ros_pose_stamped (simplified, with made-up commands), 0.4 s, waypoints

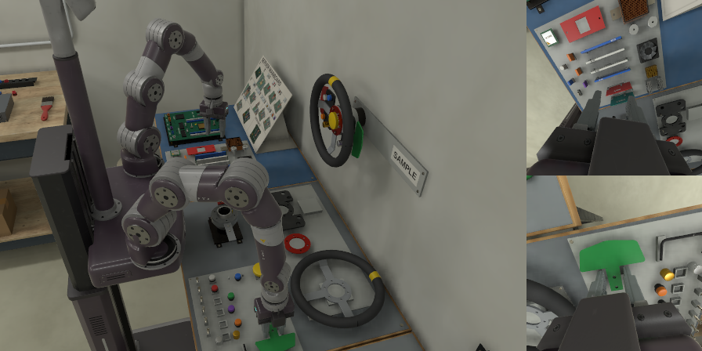R 332 -366 894, 0 0 -100, -100 0 0, 33. L 334 392 1063, 1 0 -100, 87 -50 1, 46. Base. Camera 93 -1014 1951, 23 76 -61, 96 -28 2
right_pose: {position: {x: 0.3319, y: -0.3656, z: 0.8937}, orientation: {x: -0.706, y: 0.708, z: -0.001, w: 0.001}}
right_gripper: {position: 0.0329}
left_pose: {position: {x: 0.3336, y: 0.3919, z: 1.0629}, orientation: {x: 0.866, y: 0.499, z: 0.004, w: 0.001}}
left_gripper: {position: 0.0463}
base: {forward: 0.0000, left: 0.0000, turn_left: 0.000}

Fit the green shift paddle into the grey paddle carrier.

right_pose: {position: {x: 0.3318, y: -0.3648, z: 0.8881}, orientation: {x: -0.706, y: 0.708, z: -0.002, w: 0.002}}
left_pose: {position: {x: 0.3334, y: 0.3918, z: 1.0629}, orientation: {x: 0.866, y: 0.500, z: 0.004, w: 0.001}}
base: {forward: 0.0001, left: 0.0000, turn_left: 0.000}
